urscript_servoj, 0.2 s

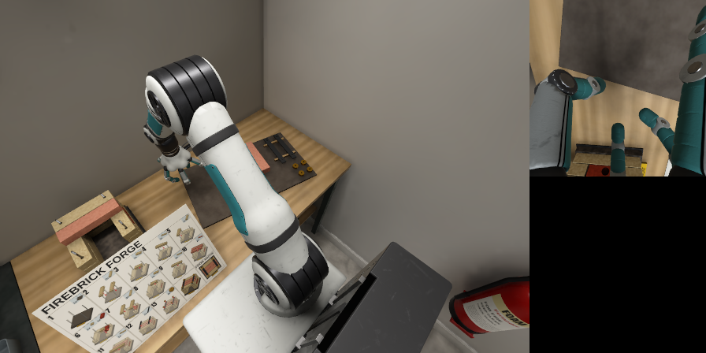R joints 3 39 98 -8 38 -122, 635 -52 155, 7 -10 -99, -58 80 -12, 57, tips 0 -37 146, 110 -36 132, 22 30 146, -21 30 147, -113 -37 129. Torso joints 781. Base. Camera -4 134 900, 43 -43 -79, -70 -71 0
servoj([0.0512, 0.6830, 1.7163, -0.1475, 0.6678, -2.1378])
rq_move(163)
set_thumb([0.000, -0.037, 0.146])
set_index([0.110, -0.036, 0.132])
set_middle([0.022, 0.030, 0.146])
set_ring([-0.021, 0.030, 0.147])
set_little([-0.113, -0.037, 0.129])
set_torso([0.781])
set_base([0.000, 0.000, 0.0000])

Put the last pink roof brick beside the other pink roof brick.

servoj([0.1481, 0.7092, 1.6985, -0.1341, 0.6766, -2.1064])
set_index([0.113, -0.037, 0.128])
set_middle([0.021, 0.030, 0.146])
set_base([0.000, 0.000, -0.0001])
